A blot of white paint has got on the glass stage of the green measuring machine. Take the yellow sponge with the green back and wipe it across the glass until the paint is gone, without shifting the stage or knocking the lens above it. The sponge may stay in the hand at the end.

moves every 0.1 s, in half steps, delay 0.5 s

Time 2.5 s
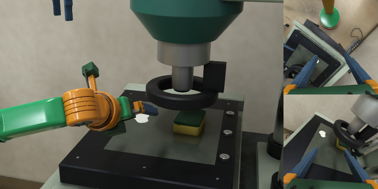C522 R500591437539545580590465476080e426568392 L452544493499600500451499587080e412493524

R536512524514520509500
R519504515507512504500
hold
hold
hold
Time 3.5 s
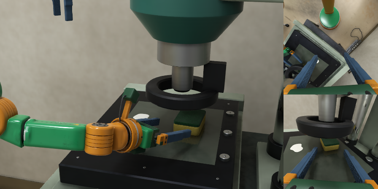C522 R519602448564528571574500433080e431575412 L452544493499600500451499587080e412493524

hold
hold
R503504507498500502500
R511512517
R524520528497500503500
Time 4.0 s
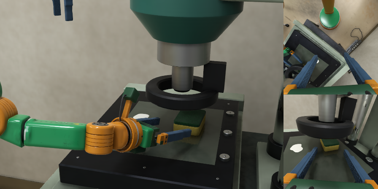C522 R520602448564528571574500433080e431575412 L452544493499600500451499587080e412493524

R532522538495500503500
R533516536
R526508530498502502500
R519502525
R515498518
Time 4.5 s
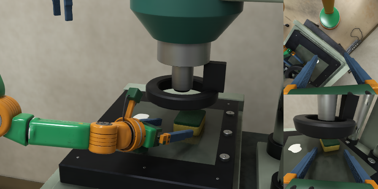C522 R522604451564530571574500433080e433575413 L452544493499600500451499587080e412493524

R506498510
hold
hold
R498498502500500500463
R498498502
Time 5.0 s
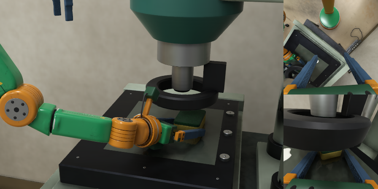C522 R530607460563532570574500433080e443572419 L452544493499600500451499587080e412493524

hold
hold
R496498499500500500494
hold
R498500502500500500490
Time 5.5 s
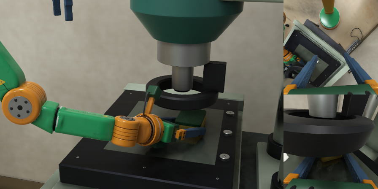C522 R531607460563532570574500433064e444571420 L452544493499600500451499587080e412493524

hold
R496498501500500500506
hold
hold
R498498502500500500496
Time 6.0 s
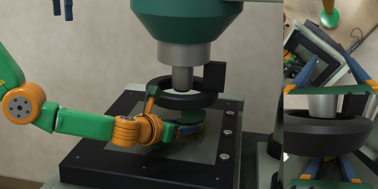C522 R530607460563532570574500433038e444571420 L452544493499600500451499587080e412493524

R496498501500500500495e503496488
R496498501e504494474
R496498501e507492471
R495500503e508490473
R495500503500498500490e510488474
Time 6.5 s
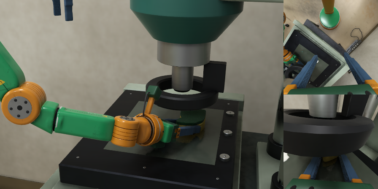C522 R530607460563532570574501433046e444571420 L452544493499600500451499587080e412493524

R494500501500498500490e512486476
R494500499500500500506e509488479
R495500497
R494498499500500500496
hold
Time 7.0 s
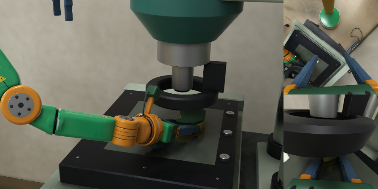C522 R531607460564532570574500433038e445570414 L452544493499600500451499587080e412493524

hold
R493496494500500500510
R487494487
R473486473502500498500
R460478467505500495490
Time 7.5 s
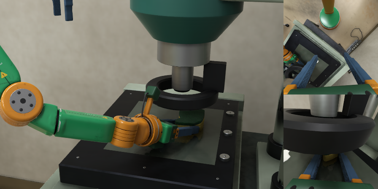C522 R530607460564532570574500433046e446568409 L452544493499600500451499587080e412493524

R442478483505500495500
R431480507505502495493
R425488532505502497500
R424496547502502500500
R423498552502504500500
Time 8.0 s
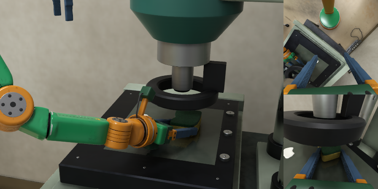C522 R526605455564531570574500432055e443568404 L452544493499600500451499587080e412493524

R422498554502504500500
R425498553502502500500
R423498550500502502500
R427498549500504500500
R435498545
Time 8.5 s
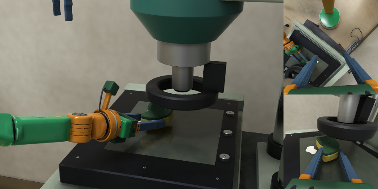C522 R508602461567528569572500430045e429568394 L452544493499600500451499587080e412493524

R453498535500500500500
R471498520
R486498509
hold
R498500502502500500500
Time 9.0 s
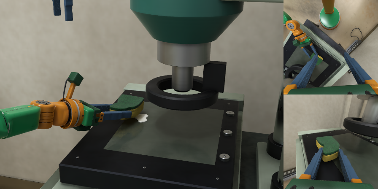C522 R488601475571527565568500427045e427567392 L452544493499600500451499587080e412493524

hold
R498500502500500500500
hold
hold
hold
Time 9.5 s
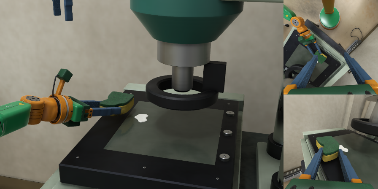C522 R483601478571527565568500427045e425569394 L452544493499600500451499587080e412493523

hold
R496500499
R496502499
hold
R498500502
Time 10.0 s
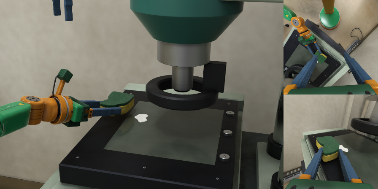C522 R483601479571527565568500427045e425569394 L452544493499600500451499587080e412493524

hold
hold
R502508502497506503500
R503520507492510506500
R507522506492510508500
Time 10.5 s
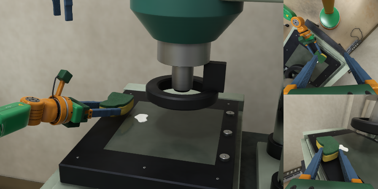C522 R483602478571527565568500427045e424569394 L452544493499600500451499587080e412493524

R509520504492510508500
R508512500
R507504495
R512502494500500502500
R512502494
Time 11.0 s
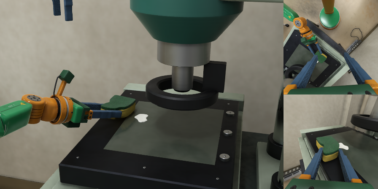C522 R484604479573531561564500423045e425571396 L452544493499600500451499587080e412493524

R510502494
R510502494
R512502492
R512500492
R512500494
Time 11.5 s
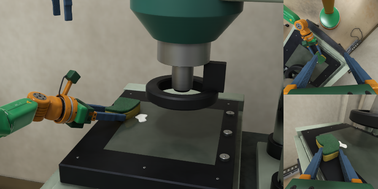C522 R487606479574535558561500421045e427571398 L452544493499600500451499587080e412493524

R512500494
R510500494
R510502494
R510502494
R509500496
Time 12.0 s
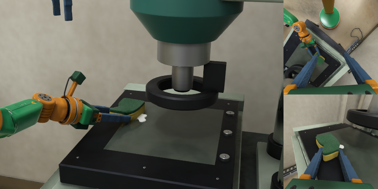C522 R490606477574535558561500421045e429570398 L452544493499600500451499587080e412493524

R509500496
R510500494
R510500494
R510502494
R510502494
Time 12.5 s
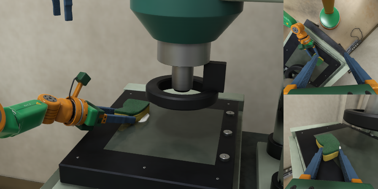C522 R493606476574535558561500421045e431569397 L452544493499600500451499587080e412493524

R510500494
R511500496
R511500496
R510502494
R510502494
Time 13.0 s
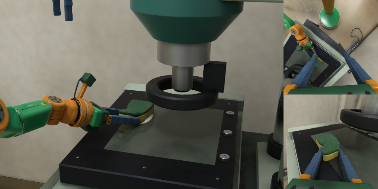C522 R497606474574535558562500421045e432569396 L452544493499600500451499587080e412493524

R509500496
R509500496
R510502494
R510500494
R512500494
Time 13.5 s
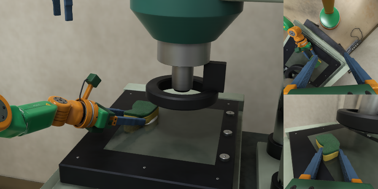C522 R500606473574535558561500421045e434568396 L452544493499600500451499587080e412493524

R512500494
R509500496
R509500496
R510500494
R510500494
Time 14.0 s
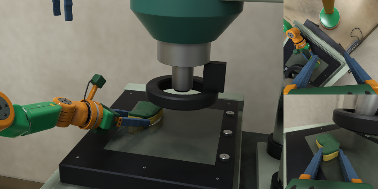C522 R503606471574535558561500421045e435567396 L452544493499600500451499587080e412493524

R509502496
R509502496
R509500496
R510500494
R510500494
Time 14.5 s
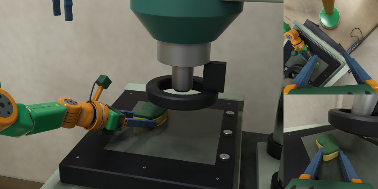C522 R506606470574535558561500421045e437566395 L452544493499600500451499587080e412493524

R510500494
R509500496
R509500496
R510500494
R510500494
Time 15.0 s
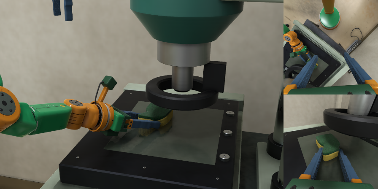C522 R509606468574535558561500421045e438566395 L452544493499600500451499587080e412493524

R510500494
R508500492
R508500492
R508502492
R506500491
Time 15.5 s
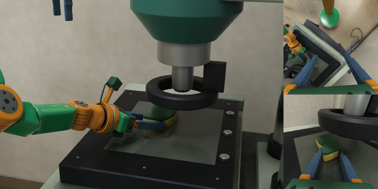C522 R512606467574535558561500421045e439565396 L452544493499600500451499587080e412493524

R506500491
R506500491
R506500491
R507500489
R507500489500500498500
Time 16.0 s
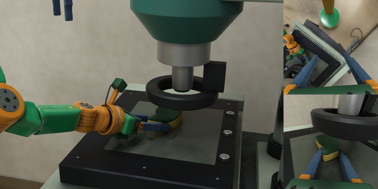C522 R515606464574536558561501421045e440564395 L452544493499600500451499587080e412493524

R504500491
R504502491
R506500491
R506500491
R507500489
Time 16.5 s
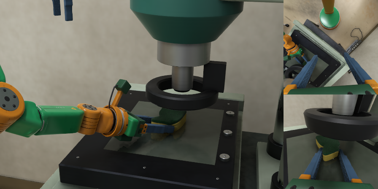C522 R517606462574535558561500421045e440564395 L452544493499600500451499587080e412493524

R507500489
R507500489
R504500491
R504500491
R504500493
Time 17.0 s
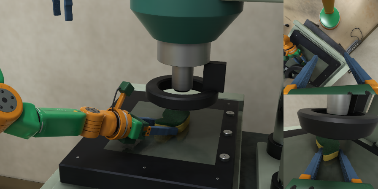C522 R519606459574535558562500421045e440564395 L452544493499600500451499587080e412493524

R503500497
hold
R498500500
hold
hold
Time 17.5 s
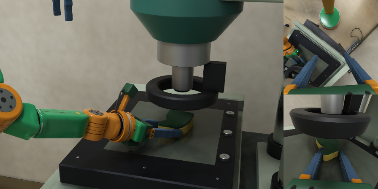C522 R521606456574535558562500421045e440564394 L452544493499600500451499587080e412493524

R496492501500500498500
R494482501503500495500
R485478484504500493500
R474482461503500495500
R465484445503500497500
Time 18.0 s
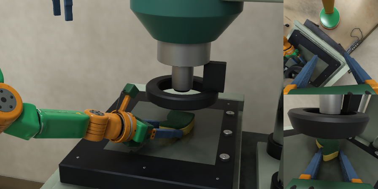C522 R521606456574535558561500421045e440564395 L452544493499600500451499587080e412493524

R463488436
R463492434
R464494432
R464494432
R463494434
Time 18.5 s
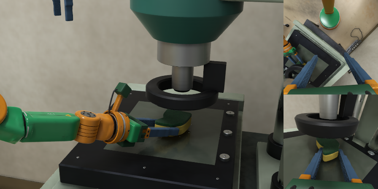C522 R517602450575531559562500421045e434564391 L452544493499600500451499587080e412493524

R463494436500502498500
R466494439
R474494453
R482496469500500498500
R491498486
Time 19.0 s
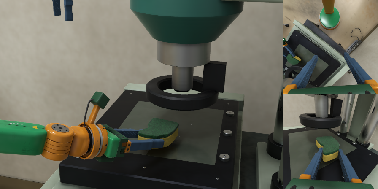C522 R507600431575531559562500421045e419562384 L452544493499600500451499587080e412493524

hold
R498500500
hold
hold
hold
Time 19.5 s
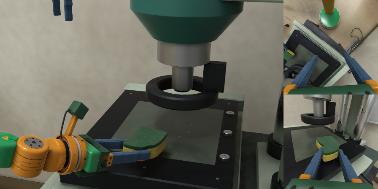C522 R500599418575531559562500421045e409560383 L452544493499600500451499587080e412493524

R506500508
R521502515
R541504526
R557506537
R567508542
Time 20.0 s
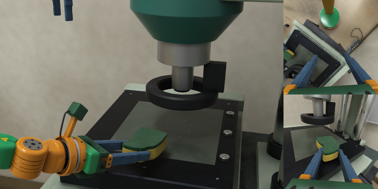C522 R500599418575530558561500421045e409560383 L452544493499600500451499587080e412493524

R568506542
R568506544
R566508543
R560508544
R547510545
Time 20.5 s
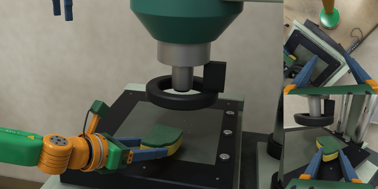C522 R511601425575530559562500421045e418562385 L452544493499600500451499587080e412493524

R535510547498500502500
R524510546
R519510543497500503500
R516508538
R511506531498502502500
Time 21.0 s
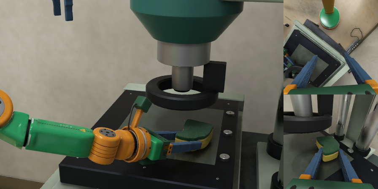C522 R530604437575530559561500421045e437566395 L452544493499600500451499587080e412493524

R505504524
R501502513
hold
hold
hold
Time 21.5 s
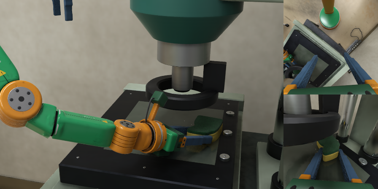C522 R537607449575532558562500421045e446566406 L452544493499600500451499587080e412493524

R492500506
R488502510
R483502513
R482500515
R482500515
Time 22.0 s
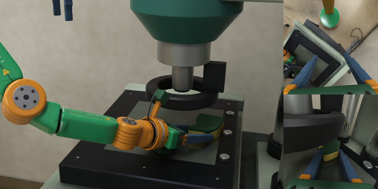C522 R538607451575532558561500421045e448566408 L452544493499600500451499587080e412493524

R482500515
R482500515
R483500513
R483500513500498502500
R483500513
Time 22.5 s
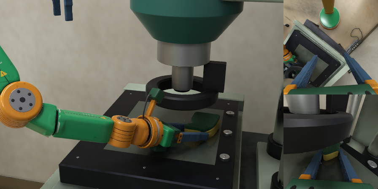C522 R535607453575532557561500421045e446567407 L452544493499600500451499587080e412493524

R483500513
R481500512
R481500512500500502500
R481500510
R481500510500498502500
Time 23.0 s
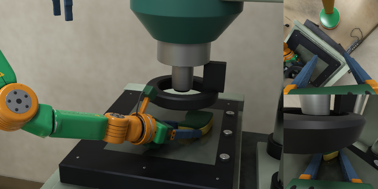C522 R532607457575533558561500421045e444567405 L452544493499600500451499587080e412493524

R481500512
R481500512
R481500510500500502500
R479500510
R479500510
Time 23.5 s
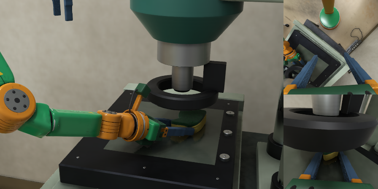C522 R528607459575533557561500421045e443566402 L452544493499600500451499587080e412493524

R481500510498498502500
R481500510
R480500508
R480500508500500502500
R479500510
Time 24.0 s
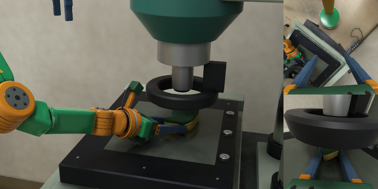C522 R524606462575534557561500421045e443565399 L452544493499600500451499587080e412493524

R479500510
R481500510
R482500508
R480500508
R482500508
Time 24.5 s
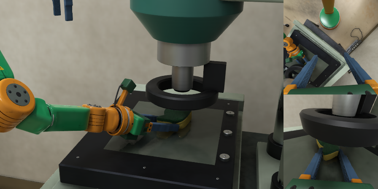C522 R520606465574535557561500421045e444563397 L452544493499600500451499587080e412493524

R482500508
R484500507500500502500
R490500506
R495500503
hold
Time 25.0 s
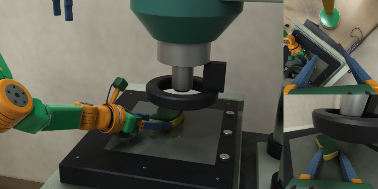C522 R515606467574535557561500421045e443563396 L452544493499600500451499587080e412493524

hold
R494486501503498497500
R487476501506498493500e481510494
R464478516506500493500e478512497
R441482534e483512504
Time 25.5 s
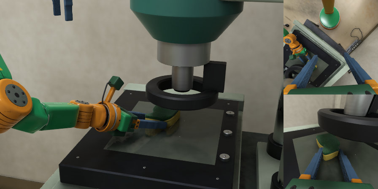C522 R513606468574535557561500421045e443563396 L452544493499600500451499587080e412493524

R430486546
R426490549
R428490547
R433490544
R447492533
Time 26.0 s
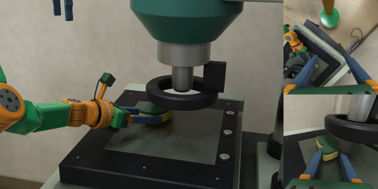C522 R508602471575531558561500421045e440564395 L452544493499600500451499587080e412493524

R467496521
R483498511
hold
hold
hold
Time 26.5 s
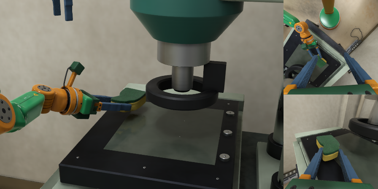C522 R489600483576530558561500421045e434570399 L452544493499600500451499587080e412493524

R507500489500504500500
R516500475500510500500
R531500454500520502500
R545502436500530502500
R554504424498536500500
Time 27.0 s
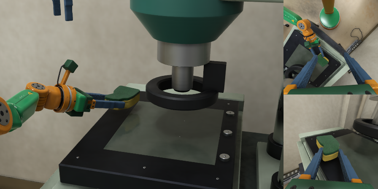C522 R486599485575530558561500421045e432571401 L452544493499600500451499587080e412493524

R557504419498538500500
R558504417500538502500
R556502414500538502500
R556502414500540500500
R554504416500540500500
